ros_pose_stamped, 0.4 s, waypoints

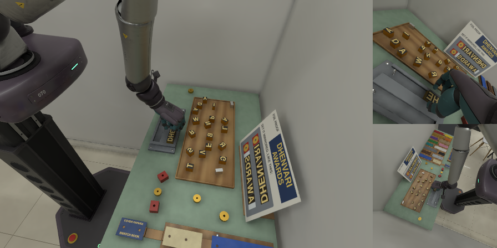R 391 178 56, -9 -2 -100, 99 6 -9, 20, tips 14 23 125, 16 71 125, 6 44 67, -10 42 59, -21 40 54. Base. Camera 546 -294 610, -14 67 -73, 98 22 1
pose: {position: {x: 0.3915, y: 0.1776, z: 0.0558}, orientation: {x: -0.683, y: -0.729, z: 0.036, w: 0.025}}
gripper: {position: 0.0199}
thumb: {thumb_x: 0.0143, thumb_y: 0.0227, thumb_z: 0.1246}
index: {index_x: 0.0155, index_y: 0.0714, index_z: 0.1249}
middle: {middle_x: 0.0063, middle_y: 0.0438, middle_z: 0.0669}
ring: {ring_x: -0.0097, ring_y: 0.0418, ring_z: 0.0591}
little: {little_x: -0.0213, little_y: 0.0397, little_z: 0.0537}
base: {forward: 0.0000, left: 0.0000, turn_left: 0.000}

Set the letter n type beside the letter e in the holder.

pose: {position: {x: 0.5130, y: 0.2549, z: 0.0619}, orientation: {x: -0.497, y: -0.868, z: 0.003, w: 0.000}}
gripper: {position: 0.0207}
thumb: {thumb_x: 0.0144, thumb_y: 0.0218, thumb_z: 0.1245}
index: {index_x: 0.0155, index_y: 0.0709, index_z: 0.1249}
middle: {middle_x: 0.0063, middle_y: 0.0435, middle_z: 0.0745}
ring: {ring_x: -0.0096, ring_y: 0.0400, ring_z: 0.0657}
little: {little_x: -0.0210, little_y: 0.0396, little_z: 0.0588}
